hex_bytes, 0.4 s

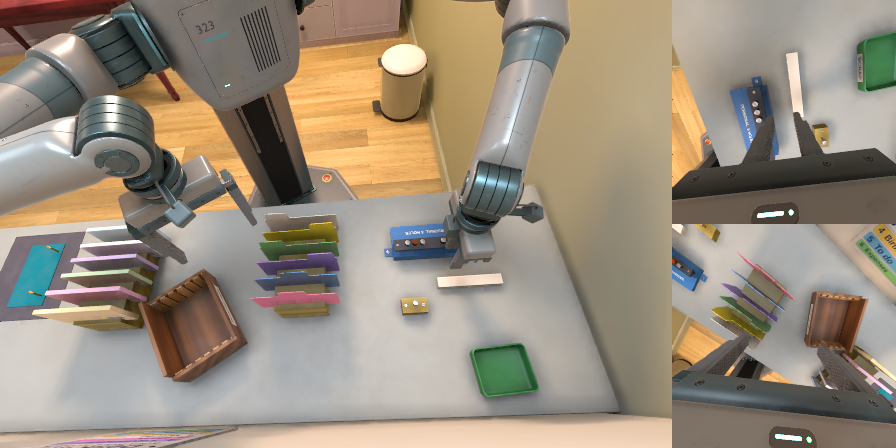R -269 514 254, 0 100 0, -86 0 -51, 128. L 190 689 271, 0 100 0, 3 0 -100, 36. Base. Camera 789, -9 88 46, 100 10 0

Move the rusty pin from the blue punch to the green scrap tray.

80080080080080080000059761F89C800800800B8D800800800
